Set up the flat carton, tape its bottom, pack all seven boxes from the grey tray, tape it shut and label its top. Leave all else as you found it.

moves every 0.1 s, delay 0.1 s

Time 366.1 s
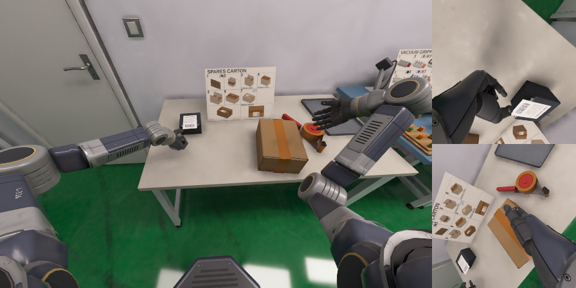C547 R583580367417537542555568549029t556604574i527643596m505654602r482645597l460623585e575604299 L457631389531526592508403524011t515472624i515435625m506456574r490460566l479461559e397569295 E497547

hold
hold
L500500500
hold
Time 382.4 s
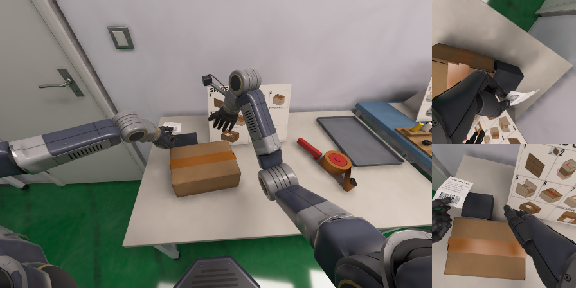C547 R497601355461581455507551586028t555604574i526640601m505653602r483642601l460623585e545600306 L452607371531526591508403525000t515458623i517447624m507455563r490457556l478458551e385553282 E497547

R508503495500484490500e518483510
R507503496500485490500e514483509
R506504501498486491500e507480510
R506506506494486491500e500479510
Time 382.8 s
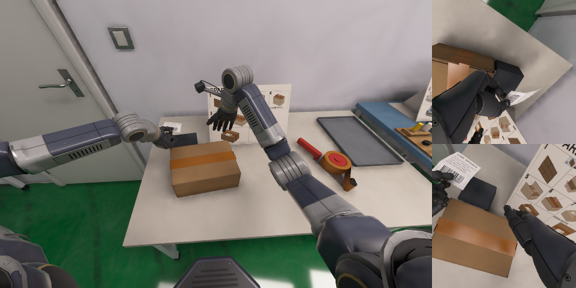C547 R501603354486584448494551586028t555604574i526641601m505653602r483642601l460623585e553593311 L452607371531526591508403525000t515458623i517447624m507455563r490457556l478458551e385553282 E497547

R507507511491487491500
R507509514490488492500
R505515511491491494500
R504521506493494495500
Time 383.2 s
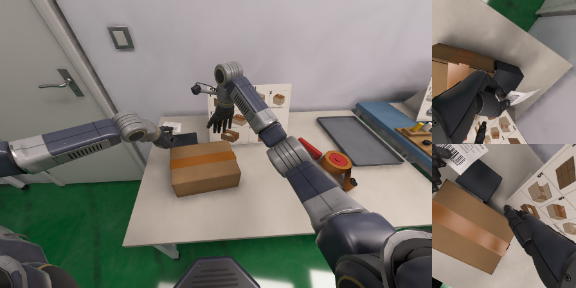C547 R504607359507577436486564576028t555604574i526641601m505653602r483642601l460623585e550583315 L452607371531526591508403525000t515458623i517447624m507455563r490457556l478458551e385553282 E497547

R503525501496497497500
R502526497498500499500
R503518487498503501500i500499500r500499500
R505506479499507502500i501503496r500503496
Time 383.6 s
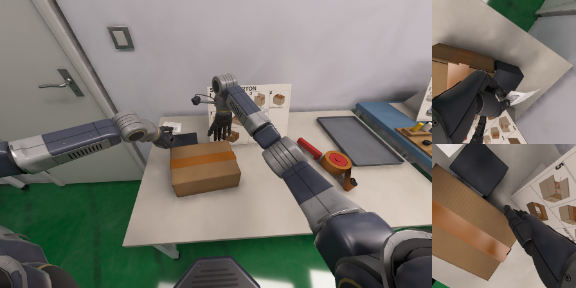C547 R505617359512572431486570570028t555604574i526641601m505653602r483642601l460623585e547583315 L452607371531526591508403525000t515458623i517447624m507455563r490457556l478458551e385553282 E497547

R508499474499512503500e527518492
R509498470498515505500e537514492
R509498469498516505500i501504495r500503495e538512490
R507498469497517505500i501503495r500503495e532513488
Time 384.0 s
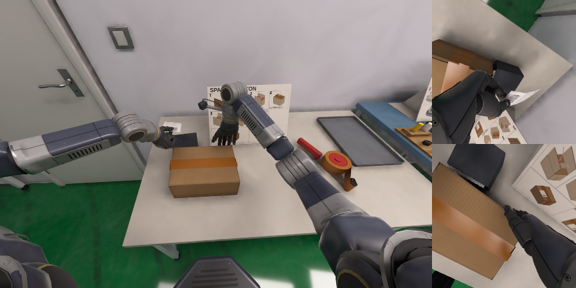C547 R508618347495571430495570571028t555604574i526641600m505653602r483643600l460623585e558591311 L452607371531526591508403525000t515458623i517447624m507455563r490457556l478458551e385553281 E497547

R504498469497517505500i500503495r499503495e527514486
R502498469497517505500i500500499r499502495e523516484
R500498470497517505500i500501498r499498500e522514484
R499498470497516505500i500502497r500501497e522510485
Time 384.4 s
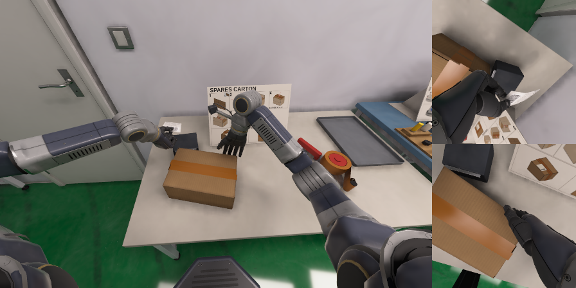C547 R508617334472568432508572569029t555604574i527642599m505653602r482645597l460623585e571598305 L452607371531526591508403525000t515458623i517447624m507455563r490457556l478458551e385553282 E497547

R497498470497516505500i500502496r500501499e522507485
R494497470497516505500i500502496r500501500e521505486
R492497470497516505500i500502496e519503487
R492498472498515504500i501501496e518501489
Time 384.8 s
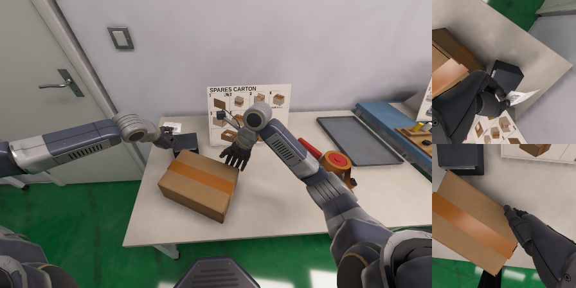C547 R505616322451563440519575563029t555604574i526643598m505653602r482645597l460623585e580602298 L452607371531526591508403525000t515458623i517447624m507455563r490457556l478458551e385553282 E497547

R495499481499509503500e511500493
R498499492499503501500i501500498e504500498
Ri500500501
Rr500498503
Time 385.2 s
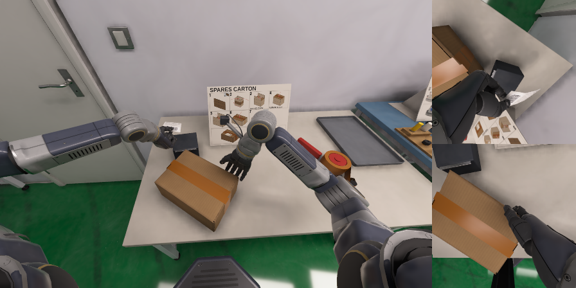C547 R503615316442560445524577559030t555604574i527644595m505653602r482646595l460623585e586602295 L452607371531526591508403525000t515458623i517447624m507455563r490457556l478458551e385553282 E497547

hold
Rr500497503
R498499493499503501500r500498503e503499498
R494499482499509503500r500497503e510498494
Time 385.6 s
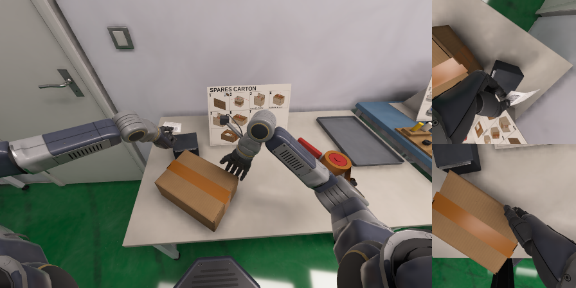C547 R503615316442560445524577559030t555604574i527643597m505653602r482646596l460623585e586602295 L452607371531526591508403525000t515458623i517447624m507455563r490457556l478458551e385553282 E497547

R491498472499513504500e515496492
R490498468498514504500e511501491
R489498470498515504500r500497503e502509490
R486498472498516504500r499498502e494513492
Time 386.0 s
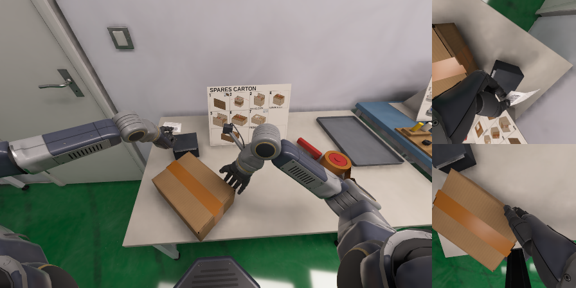C547 R499614305430556456531579552030t555604574i527643597m505653602r483645597l460623585e590601292 L452607371531526591508403525000t515458623i517447624m507455563r490457556l478458551e385553282 E497547

R482498474497516504500
R480498475497516504500r498498502
R478498477498516504500
R475498481498515504500r498498503
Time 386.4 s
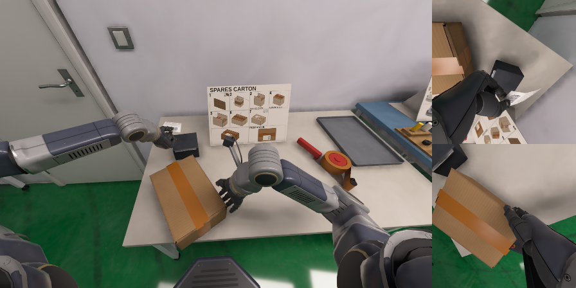C547 R490613295418551473538583542030t555604574i527643597m505653602r483644598l460623585e586607290 L452607371531526591508403525000t515458623i517447624m507455563r490457556l478458551e385553282 E497547

R473498486498514504500e470511506
R474499489498513503500r500498503
R474499492498511503500r501498502
R475499496499509503500r501498502 Lt501493498i501508497
